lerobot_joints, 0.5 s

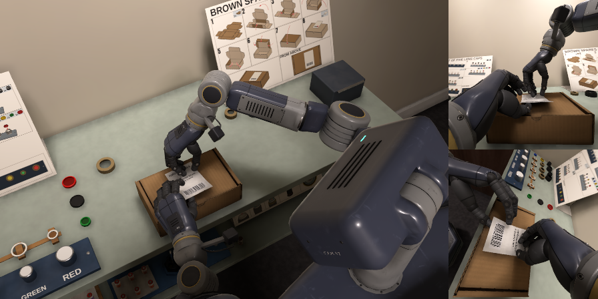R joints 9 81 -70 58 90 -78 -28, 553 36 884, -11 -11 -99, 26 96 -13, 13, tips 15 33 124, 21 61 126, 4 60 125, -13 61 122, -27 63 109. L joints 89 30 -125 123 -47 -36 100, 483 77 896, 71 -49 -51, -68 -29 -67, 27, tips 15 -26 124, 21 -68 125, 4 -68 125, -13 -68 121, -28 -70 109. Torso joints 466. Base. Camera -99 283 1758, 57 -31 -76, -50 -87 -2
{"right_j1.pos": 9.3, "right_j2.pos": 81.3, "right_j3.pos": -70.2, "right_j4.pos": 58.2, "right_j5.pos": 89.6, "right_j6.pos": -77.9, "right_j7.pos": -27.6, "right_grip.pos": 13, "right_thumb_x.pos": 15.2, "right_thumb_y.pos": 33.0, "right_thumb_z.pos": 124.4, "right_index_x.pos": 21.2, "right_index_y.pos": 61.4, "right_index_z.pos": 125.8, "right_middle_x.pos": 4.1, "right_middle_y.pos": 59.8, "right_middle_z.pos": 124.8, "right_ring_x.pos": -12.6, "right_ring_y.pos": 61.3, "right_ring_z.pos": 121.6, "right_little_x.pos": -27.2, "right_little_y.pos": 63.2, "right_little_z.pos": 109.4, "left_j1.pos": 88.8, "left_j2.pos": 30.1, "left_j3.pos": -125.1, "left_j4.pos": 122.5, "left_j5.pos": -46.7, "left_j6.pos": -35.9, "left_j7.pos": 100.3, "left_grip.pos": 29, "left_thumb_x.pos": 14.8, "left_thumb_y.pos": -25.5, "left_thumb_z.pos": 124.5, "left_index_x.pos": 20.7, "left_index_y.pos": -68.2, "left_index_z.pos": 125.0, "left_middle_x.pos": 3.6, "left_middle_y.pos": -67.6, "left_middle_z.pos": 124.9, "left_ring_x.pos": -12.9, "left_ring_y.pos": -68.2, "left_ring_z.pos": 121.2, "left_little_x.pos": -27.7, "left_little_y.pos": -70.4, "left_little_z.pos": 109.0, "t1.pos": 466.2, "forward.pos": 0.0, "left.pos": 0.0, "turn_left.pos": 0.0}

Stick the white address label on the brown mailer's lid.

{"right_j1.pos": 9.1, "right_j2.pos": 81.0, "right_j3.pos": -70.5, "right_j4.pos": 57.7, "right_j5.pos": 89.5, "right_j6.pos": -77.9, "right_j7.pos": -28.0, "right_grip.pos": 19, "right_thumb_x.pos": 15.1, "right_thumb_y.pos": 33.1, "right_thumb_z.pos": 124.4, "right_index_x.pos": 20.2, "right_index_y.pos": 62.4, "right_index_z.pos": 126.8, "right_middle_x.pos": 3.9, "right_middle_y.pos": 69.5, "right_middle_z.pos": 128.6, "right_ring_x.pos": -12.6, "right_ring_y.pos": 61.5, "right_ring_z.pos": 121.9, "right_little_x.pos": -27.3, "right_little_y.pos": 63.2, "right_little_z.pos": 109.4, "left_j1.pos": 87.9, "left_j2.pos": 30.0, "left_j3.pos": -123.7, "left_j4.pos": 122.4, "left_j5.pos": -45.5, "left_j6.pos": -35.8, "left_j7.pos": 99.5, "left_grip.pos": 29, "left_thumb_x.pos": 14.7, "left_thumb_y.pos": -25.7, "left_thumb_z.pos": 124.5, "left_index_x.pos": 20.6, "left_index_y.pos": -68.3, "left_index_z.pos": 125.0, "left_middle_x.pos": 2.8, "left_middle_y.pos": -67.9, "left_middle_z.pos": 124.9, "left_ring_x.pos": -13.0, "left_ring_y.pos": -68.3, "left_ring_z.pos": 121.1, "left_little_x.pos": -27.7, "left_little_y.pos": -70.4, "left_little_z.pos": 108.9, "t1.pos": 465.8, "forward.pos": -0.1, "left.pos": 0.0, "turn_left.pos": 0.0}
